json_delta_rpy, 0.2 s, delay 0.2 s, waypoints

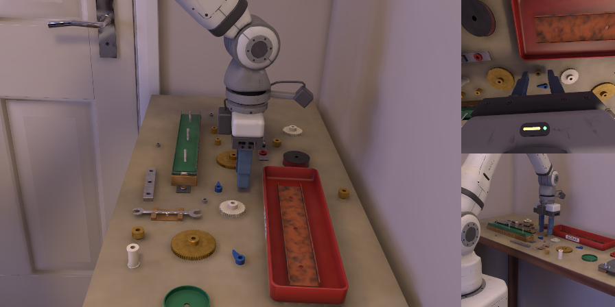R 599 -1 28, 0 0 -100, -25 -97 0, 39. Base. Camera 367 -687 444, 26 85 -47, 96 -27 5

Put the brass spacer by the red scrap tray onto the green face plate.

{"arm": {"position": {"x": -0.8, "y": -0.3, "z": -10.3}, "rotation": {"roll": -0.3, "pitch": -0.2, "yaw": 1.0}, "grip": 0.20}}
